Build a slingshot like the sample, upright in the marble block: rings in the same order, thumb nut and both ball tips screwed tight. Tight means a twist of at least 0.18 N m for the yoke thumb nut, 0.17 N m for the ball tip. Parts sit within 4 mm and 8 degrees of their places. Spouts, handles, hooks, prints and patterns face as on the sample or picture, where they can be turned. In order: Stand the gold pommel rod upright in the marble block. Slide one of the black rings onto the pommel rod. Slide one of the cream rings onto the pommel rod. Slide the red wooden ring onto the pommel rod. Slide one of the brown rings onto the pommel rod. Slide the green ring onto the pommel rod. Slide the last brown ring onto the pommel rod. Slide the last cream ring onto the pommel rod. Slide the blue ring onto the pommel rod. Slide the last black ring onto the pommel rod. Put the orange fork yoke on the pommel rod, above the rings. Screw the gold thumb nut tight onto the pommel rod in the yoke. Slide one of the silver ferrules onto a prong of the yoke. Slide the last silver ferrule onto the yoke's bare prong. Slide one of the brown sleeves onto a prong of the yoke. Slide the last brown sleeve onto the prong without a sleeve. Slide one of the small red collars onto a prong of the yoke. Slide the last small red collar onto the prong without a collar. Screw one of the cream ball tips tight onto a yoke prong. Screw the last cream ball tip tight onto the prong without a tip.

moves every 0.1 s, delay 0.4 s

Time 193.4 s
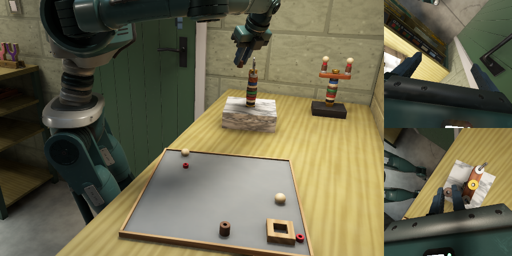C524 R540557512478587544591501543018e506507429 L485538600501600500489500599110e418488634

R506500503
hold
hold
hold
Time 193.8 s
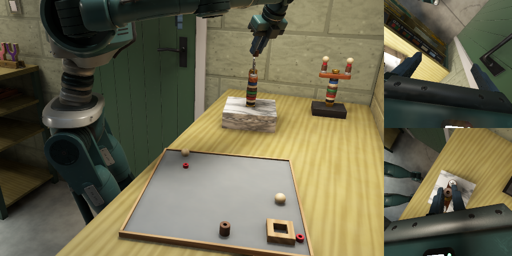C524 R554551523480587545592501540018e509507449 L485538600501600500489500599110e418488634

hold
R501500499
hold
R501500500
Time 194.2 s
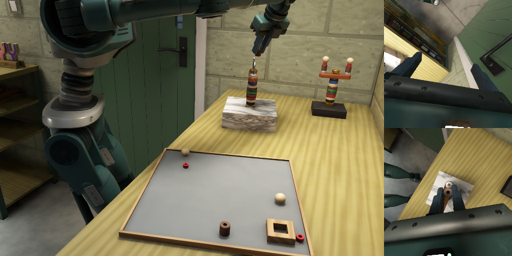C524 R555551524480587545592500540018e509507451 L485538600501600500489500599110e418488634

hold
hold
hold
R497501506
R494502512
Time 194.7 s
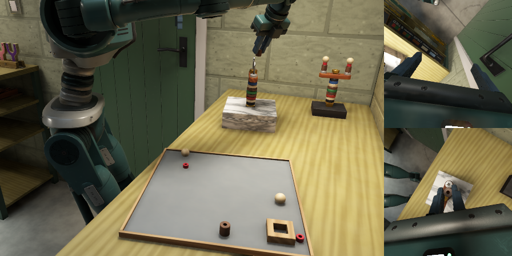C524 R556551523480587545592500540018e509507451 L485538600501600500489500599110e418488634

R493503513
R495503509
R498505504
R500507501
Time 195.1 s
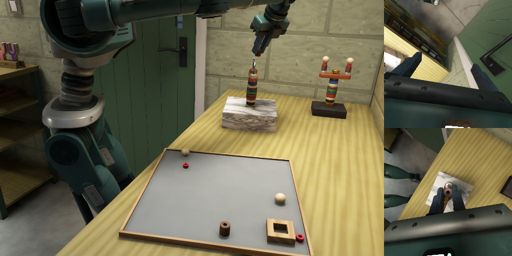C524 R555551525480587545592500540018e509507452 L485538600501600500489500599110e418488634

hold
hold
hold
hold
